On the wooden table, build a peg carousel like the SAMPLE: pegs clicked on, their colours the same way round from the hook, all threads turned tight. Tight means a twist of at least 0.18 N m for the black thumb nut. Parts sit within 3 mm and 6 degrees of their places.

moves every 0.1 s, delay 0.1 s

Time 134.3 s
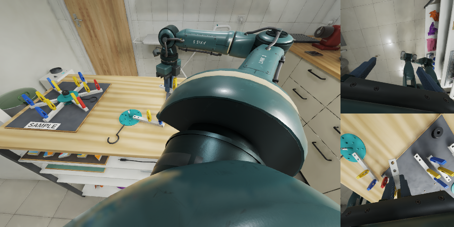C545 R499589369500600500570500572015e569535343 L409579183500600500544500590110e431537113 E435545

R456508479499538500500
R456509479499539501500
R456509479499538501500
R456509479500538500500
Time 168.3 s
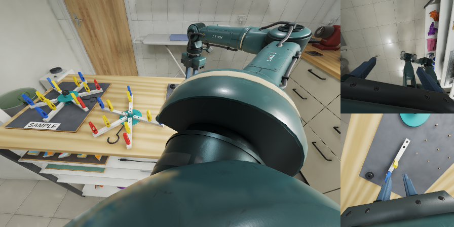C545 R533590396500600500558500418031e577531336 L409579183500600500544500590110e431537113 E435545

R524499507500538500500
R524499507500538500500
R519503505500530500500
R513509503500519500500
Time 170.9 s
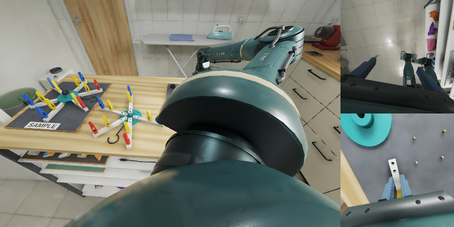C545 R546614399500600500494500400016e576532336 L409579183500600500544500590110e431537113 E435545

hold
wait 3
R497492499500496500500
R493486497500491500500
R486488494500479500500e502503499
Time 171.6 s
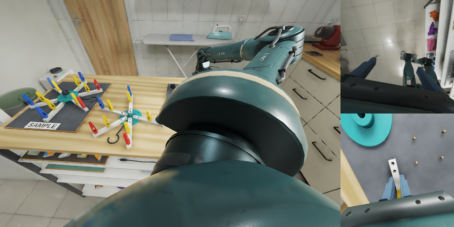C545 R545613399500600500496500400015e576531336 L409579183500600500544500590110e431537112 E435545

R478495491500468500500
R474499489500462500500
R473499488500461500500
R474499488500461500500
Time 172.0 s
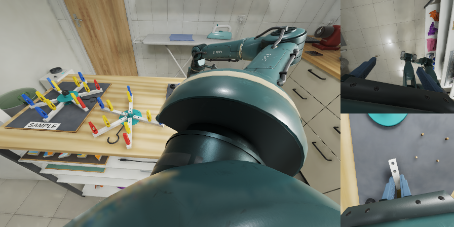C545 R537610396500600500537500407015e577532336 L409579183500600500544500590110e431537112 E435545

R474499489500461500500
R473499489500460500500e495505505
R473498489500461500500e495506505
R474498489500461500500e495505505
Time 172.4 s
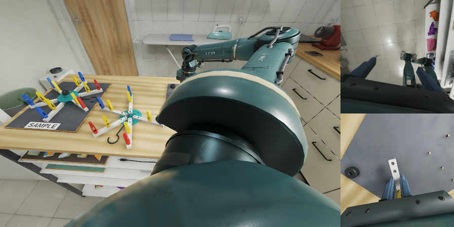C545 R524609390500600500586500449015e574534339 L410579183500600500544500590110e431537112 E435545

R474499489500461500500e492503507
R474499488500461500500e492505507
R474499488500461500500
R474498489500461500500
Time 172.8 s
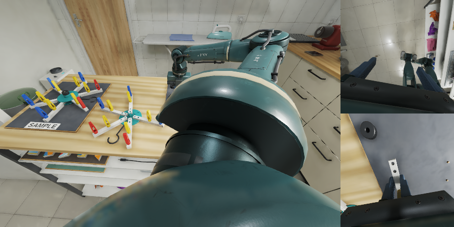C545 R513609386500600500600500504015e570536342 L409579183500600500544500590110e431537112 E435545

R473499488500460500500
R474499489501461501500
R474499489500461500500
R474498489500461500500
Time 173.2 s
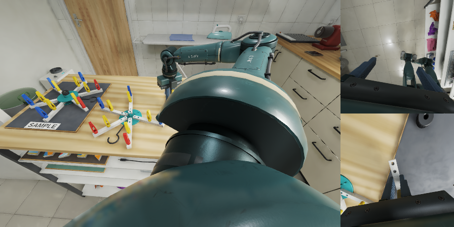C545 R503608382500600500585500553015e567537345 L410579183500600500544500590110e431537112 E435545

R474498489500461500500
R474498489500461500500
R474499488500461500500
R474499488501461500500
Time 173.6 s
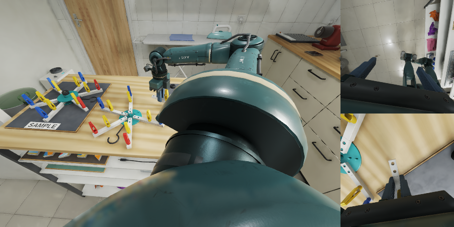C545 R492608377500600500542500591015e560539349 L409579183500600500544500590110e431537113 E435545

R474499489501461500500
R474498489500461500500
R474498489500461500500
R475499489500462500500
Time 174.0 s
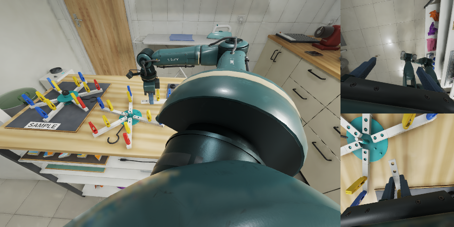C545 R479607372500600500477500597015e550543353 L409579183500600500544500590110e431537112 E435545

R476500490500465500500
R483506493500475500500
R491511496501486500500
R497510498500494500500
